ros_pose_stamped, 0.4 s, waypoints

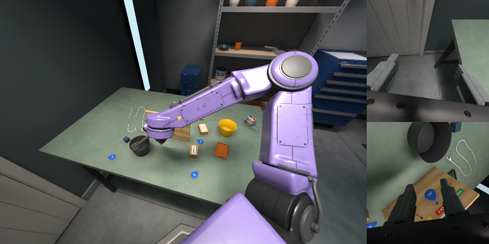R 491 -126 155, 60 -1 -80, 72 43 54, 42. L 481 351 253, 63 34 -69, 47 -88 0, 94. Base. Head -32 43. Camera 119 -44 571, 61 -39 -69, -54 -84 0
right_pose: {position: {x: 0.4907, y: -0.1257, z: 0.1552}, orientation: {x: 0.507, y: 0.802, z: 0.165, w: 0.269}}
right_gripper: {position: 0.0425}
left_pose: {position: {x: 0.4812, y: 0.3513, z: 0.2529}, orientation: {x: -0.893, y: -0.224, z: -0.379, w: 0.095}}
left_gripper: {position: 0.0940}
base: {forward: 0.0000, left: 0.0000, turn_left: 0.000}
head: {pan: -0.566, tilt: 0.757}

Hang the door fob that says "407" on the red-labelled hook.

right_pose: {position: {x: 0.4897, y: -0.1250, z: 0.1558}, orientation: {x: 0.508, y: 0.803, z: 0.164, w: 0.267}}
left_pose: {position: {x: 0.4814, y: 0.3511, z: 0.2529}, orientation: {x: -0.893, y: -0.224, z: -0.379, w: 0.095}}
base: {forward: -0.0002, left: 0.0000, turn_left: 0.000}
head: {pan: -0.564, tilt: 0.757}
